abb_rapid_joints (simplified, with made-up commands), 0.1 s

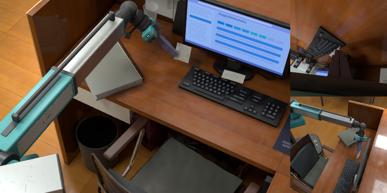R joints 42 88 333 -47 -82 65, 571 -740 99, -40 -62 -68, 91 -31 -26, 0. Torso joints 547. Camera -840 -265 1542, 63 -15 -76, -25 -97 -1
MoveAbsJ [42.4,87.5,332.8,-47.3,-81.6,65.1], v10, fine, tool0;
g_MoveTo 0.1;
Set_torso [547.5];

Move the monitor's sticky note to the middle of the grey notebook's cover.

MoveAbsJ [42.3,87.6,333.8,-47.4,-82.0,65.0], v40, fine, tool0;
g_MoveTo 0.4;
